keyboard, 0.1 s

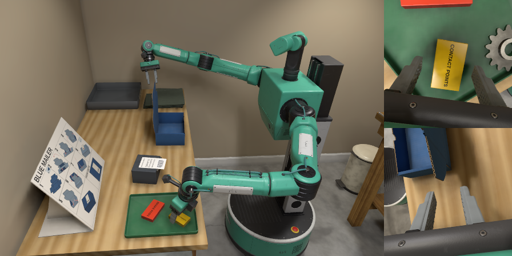R -222 645 1592, 16 85 -49, -99 15 -6, 35. L -28 841 754, -21 96 16, 60 0 80, 71. Base. Camera 880, 1 52 86, 100 -2 0

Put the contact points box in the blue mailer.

L> f4
